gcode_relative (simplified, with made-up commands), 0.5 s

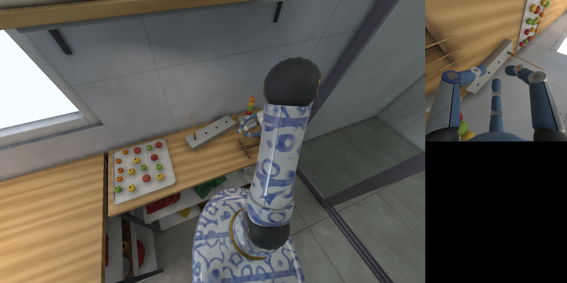R 453 -37 154, 15 74 -65, 37 57 73, 29, tips 0 -28 146, 23 14 147, -11 7 146. Base. Camera 13 144 698, 58 -6 -81, -10 -99 0

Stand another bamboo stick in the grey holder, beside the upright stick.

G91 G1 X-11.3 Y-58.5 Z-2.1 A-20.4 B-1.1 C2.8 S29.5
